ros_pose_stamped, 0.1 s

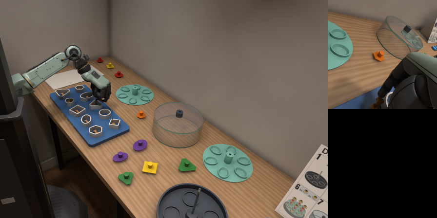R 170 -423 86, 0 -1 -100, -55 -84 1, 13, tips 20 33 149, 21 76 150, 8 54 75, -14 52 67. Base. Camera -919 -326 812, 75 -31 -58, -31 -95 10
pose: {position: {x: 0.1698, y: -0.4233, z: 0.0858}, orientation: {x: 0.958, y: -0.287, z: 0.003, w: 0.006}}
gripper: {position: 0.0129}
thumb: {thumb_x: 0.0201, thumb_y: 0.0331, thumb_z: 0.1489}
index: {index_x: 0.0212, index_y: 0.0761, index_z: 0.1504}
middle: {middle_x: 0.0082, middle_y: 0.0541, middle_z: 0.0754}
ring: {ring_x: -0.0142, ring_y: 0.0521, ring_z: 0.0669}
base: {forward: 0.0000, left: 0.0000, turn_left: 0.000}

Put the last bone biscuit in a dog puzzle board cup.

pose: {position: {x: 0.1382, y: -0.4260, z: 0.0862}, orientation: {x: 0.933, y: -0.361, z: -0.003, w: 0.006}}
gripper: {position: 0.0000}
thumb: {thumb_x: 0.0211, thumb_y: 0.0432, thumb_z: 0.1467}
index: {index_x: 0.0225, index_y: 0.0662, index_z: 0.1479}
middle: {middle_x: 0.0082, middle_y: 0.0533, middle_z: 0.0760}
ring: {ring_x: -0.0143, ring_y: 0.0522, ring_z: 0.0670}
base: {forward: -0.0001, left: 0.0000, turn_left: 0.000}
